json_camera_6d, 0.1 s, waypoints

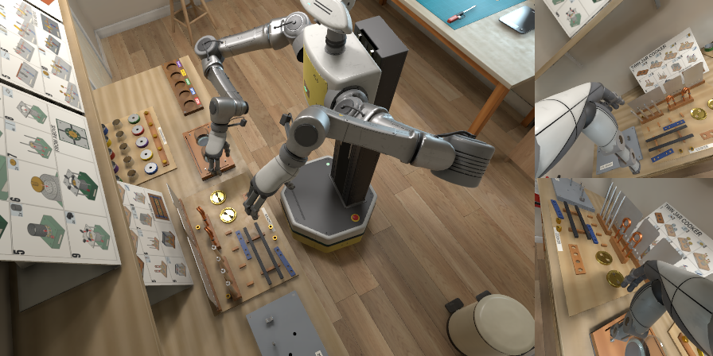R -176 -59 1365, 11 52 85, -42 79 -44, 75, tips 11 6 134, 26 97 136, 7 96 135, -11 43 71. L 7 46 880, 8 52 85, 83 -50 22, 104, tips 9 10 133, 25 -112 135, 6 -113 135, -11 -113 131. Base. Camera 2061, -8 -51 -85
{"right": {"position": [-0.176, -0.059, 1.365], "rotation": [0.900, 0.312, -0.303, -0.422, 0.795, -0.436], "gripper": 0.075, "thumb": [0.011, 0.006, 0.134], "index": [0.026, 0.097, 0.136], "middle": [0.007, 0.096, 0.135], "ring": [-0.011, 0.043, 0.071]}, "left": {"position": [0.007, 0.046, 0.880], "rotation": [-0.544, -0.692, 0.474, 0.835, -0.503, 0.225], "gripper": 0.104, "thumb": [0.009, 0.010, 0.133], "index": [0.025, -0.112, 0.135], "middle": [0.006, -0.113, 0.135], "ring": [-0.011, -0.113, 0.131]}, "base": [0.000, 0.000, 0.000]}

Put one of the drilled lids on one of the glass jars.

{"right": {"position": [-0.199, 0.052, 1.338], "rotation": [0.817, 0.454, -0.356, -0.570, 0.729, -0.379], "gripper": 0.073, "thumb": [0.012, 0.006, 0.134], "index": [0.026, 0.095, 0.136], "middle": [0.007, 0.096, 0.135], "ring": [-0.011, 0.043, 0.072]}, "left": {"position": [0.007, 0.046, 0.880], "rotation": [-0.538, -0.696, 0.476, 0.839, -0.498, 0.221], "gripper": 0.104, "thumb": [0.009, 0.010, 0.133], "index": [0.025, -0.112, 0.135], "middle": [0.006, -0.113, 0.135], "ring": [-0.011, -0.113, 0.131]}, "base": [0.000, 0.000, 0.000]}
